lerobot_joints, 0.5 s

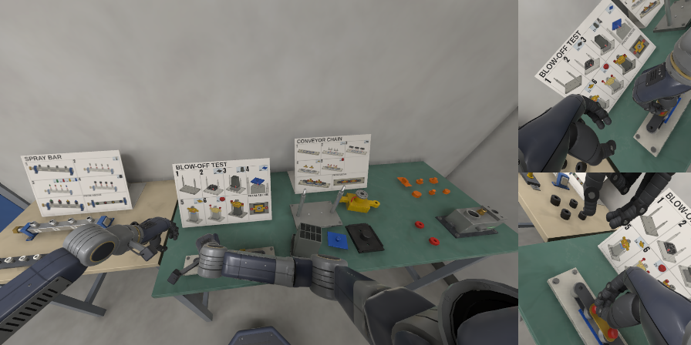R joints -9 34 -70 81 1 -71 57, 401 153 67, 2 1 -100, 91 42 2, 0, tips 15 40 124, 24 48 125, 6 50 124, -10 40 64, -21 39 57. L joints 88 69 -104 116 59 -51 10, 416 264 172, 0 0 -100, -92 39 0, 26, tips 15 -26 124, 24 -67 125, 6 -68 125, -10 -40 66, -22 -39 59. Torso joints 718. Base. Camera 113 -8 736, 73 -8 -67, -11 -99 0
{"right_j1.pos": -8.7, "right_j2.pos": 34.3, "right_j3.pos": -70.1, "right_j4.pos": 81.0, "right_j5.pos": 0.8, "right_j6.pos": -70.8, "right_j7.pos": 57.1, "right_grip.pos": 0, "right_thumb_x.pos": 15.0, "right_thumb_y.pos": 39.6, "right_thumb_z.pos": 124.1, "right_index_x.pos": 23.6, "right_index_y.pos": 48.4, "right_index_z.pos": 124.7, "right_middle_x.pos": 5.9, "right_middle_y.pos": 50.1, "right_middle_z.pos": 124.2, "right_ring_x.pos": -9.7, "right_ring_y.pos": 40.2, "right_ring_z.pos": 63.5, "right_little_x.pos": -21.0, "right_little_y.pos": 39.1, "right_little_z.pos": 57.3, "left_j1.pos": 88.0, "left_j2.pos": 69.3, "left_j3.pos": -104.2, "left_j4.pos": 115.9, "left_j5.pos": 59.2, "left_j6.pos": -50.5, "left_j7.pos": 10.4, "left_grip.pos": 27, "left_thumb_x.pos": 14.6, "left_thumb_y.pos": -26.4, "left_thumb_z.pos": 124.0, "left_index_x.pos": 23.5, "left_index_y.pos": -66.7, "left_index_z.pos": 125.2, "left_middle_x.pos": 6.0, "left_middle_y.pos": -67.7, "left_middle_z.pos": 125.3, "left_ring_x.pos": -9.7, "left_ring_y.pos": -39.8, "left_ring_z.pos": 65.9, "left_little_x.pos": -21.6, "left_little_y.pos": -39.4, "left_little_z.pos": 59.5, "t1.pos": 717.7, "forward.pos": 0.0, "left.pos": 0.0, "turn_left.pos": 0.0}

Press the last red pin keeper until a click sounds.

{"right_j1.pos": -8.5, "right_j2.pos": 35.4, "right_j3.pos": -70.6, "right_j4.pos": 83.0, "right_j5.pos": 2.3, "right_j6.pos": -73.5, "right_j7.pos": 57.2, "right_grip.pos": 0, "right_thumb_x.pos": 15.0, "right_thumb_y.pos": 37.4, "right_thumb_z.pos": 123.2, "right_index_x.pos": 24.2, "right_index_y.pos": 54.6, "right_index_z.pos": 125.3, "right_middle_x.pos": 6.0, "right_middle_y.pos": 56.7, "right_middle_z.pos": 124.6, "right_ring_x.pos": -9.7, "right_ring_y.pos": 40.3, "right_ring_z.pos": 61.7, "right_little_x.pos": -20.9, "right_little_y.pos": 39.3, "right_little_z.pos": 56.8, "left_j1.pos": 88.1, "left_j2.pos": 69.4, "left_j3.pos": -104.0, "left_j4.pos": 116.3, "left_j5.pos": 59.2, "left_j6.pos": -50.7, "left_j7.pos": 10.6, "left_grip.pos": 27, "left_thumb_x.pos": 14.6, "left_thumb_y.pos": -26.4, "left_thumb_z.pos": 124.0, "left_index_x.pos": 24.0, "left_index_y.pos": -67.0, "left_index_z.pos": 124.7, "left_middle_x.pos": 6.0, "left_middle_y.pos": -67.7, "left_middle_z.pos": 125.2, "left_ring_x.pos": -9.7, "left_ring_y.pos": -39.8, "left_ring_z.pos": 65.9, "left_little_x.pos": -21.5, "left_little_y.pos": -39.4, "left_little_z.pos": 59.6, "t1.pos": 716.8, "forward.pos": -0.1, "left.pos": 0.0, "turn_left.pos": 0.0}
